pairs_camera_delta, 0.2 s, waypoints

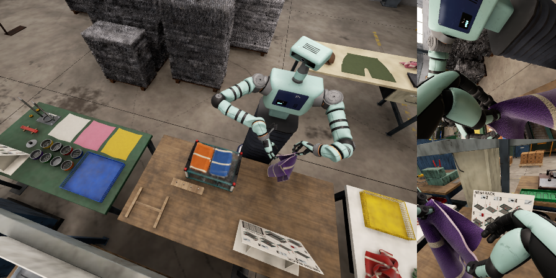R 399 81 997, 75 43 51, -23 89 -40, 42, tips 12 12 105, 17 67 105, 3 67 105. L 484 75 938, -44 55 71, 22 83 -51, 0, tips 14 -31 104, 18 -44 106, 3 -44 105. Base. Camera 2125, 2 -53 -85

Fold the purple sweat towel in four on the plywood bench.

R: grip=+1 thumb thumb_x=+0 thumb_y=+0 thumb_z=+0 index index_x=+0 index_y=+0 index_z=+0 middle middle_x=+0 middle_y=+0 middle_z=+0 | L: position x=+0 y=+0 z=+0 grip=-1 thumb thumb_x=+1 thumb_y=-21 thumb_z=-9 index index_x=-1 index_y=+15 index_z=-7 middle middle_x=+1 middle_y=+7 middle_z=-4 | base forward=+0 left=+0 turn_left=+0.0
